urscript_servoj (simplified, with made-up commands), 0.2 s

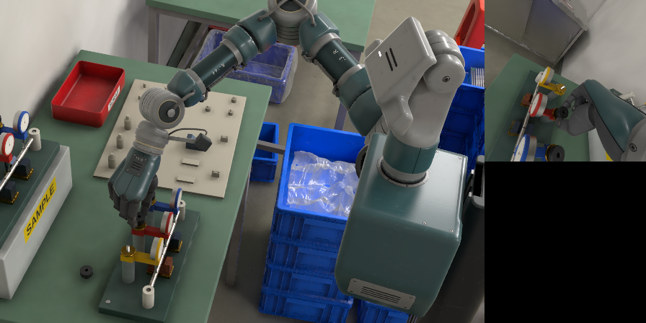R joints 108 41 -123 103 -55 35 138, 503 -35 129, 0 0 -100, 15 99 0, 11, tips 16 28 125, 15 64 126, 6 44 73, -10 40 64, -21 39 58. Torso joints 717. Base. Camera 115 884 1183, 16 -73 -67, -95 -29 10
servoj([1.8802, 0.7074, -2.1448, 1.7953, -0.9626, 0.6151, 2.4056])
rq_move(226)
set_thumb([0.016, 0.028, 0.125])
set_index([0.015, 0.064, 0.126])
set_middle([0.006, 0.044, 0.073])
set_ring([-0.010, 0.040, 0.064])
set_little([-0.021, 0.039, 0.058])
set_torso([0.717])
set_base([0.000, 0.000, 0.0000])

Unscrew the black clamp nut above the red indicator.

servoj([1.7658, 0.6772, -1.9987, 1.6620, -0.8547, 0.8699, 2.0462])
rq_move(255)
set_thumb([0.016, 0.041, 0.121])
set_index([0.017, 0.050, 0.122])
set_middle([0.006, 0.044, 0.070])
set_ring([-0.010, 0.040, 0.062])
set_little([-0.021, 0.039, 0.056])
